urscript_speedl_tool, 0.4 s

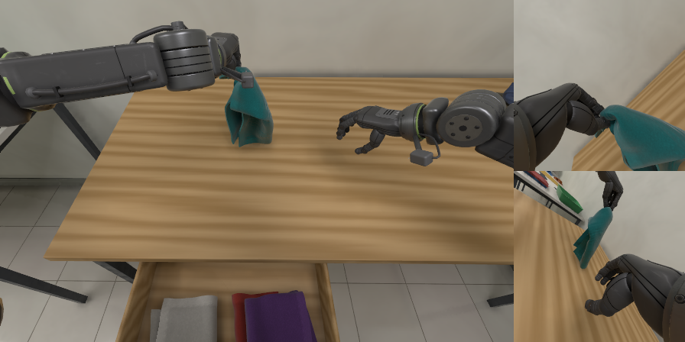R 205 371 367, -21 96 20, -69 -29 66, 37, tips 13 15 104, 17 64 105, 3 64 105, -10 64 102, -23 66 92. L -47 266 475, 11 87 48, -17 49 -85, 2, tips 14 -30 105, 19 -47 107, 3 -43 106, -11 -38 102, -23 -40 92. Base. Head 0 52. Camera 1319, 0 79 61, 100 0 0

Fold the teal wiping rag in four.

speedl(in_tool([0.029, -0.042, 0.001, -0.08, 0.03, -0.09]), a=5) # right
rq_move(138) # right
set_thumb([0.000, 0.000, 0.000]) # right
set_index([0.000, 0.000, 0.000]) # right
set_middle([0.000, 0.000, 0.000]) # right
set_ring([0.000, 0.000, 0.000]) # right
set_little([0.000, 0.000, 0.000]) # right
speedl(in_tool([0.019, -0.010, -0.111, 0.32, 0.11, 0.15]), a=5) # left
rq_move(255) # left
set_thumb([0.000, 0.000, 0.000]) # left
set_index([0.000, 0.000, 0.000]) # left
set_middle([0.000, 0.000, 0.000]) # left
set_ring([0.000, 0.000, 0.000]) # left
set_little([0.000, 0.000, 0.000]) # left
set_base([0.000, 0.000, 0.000])
set_head([0.00, 0.00])
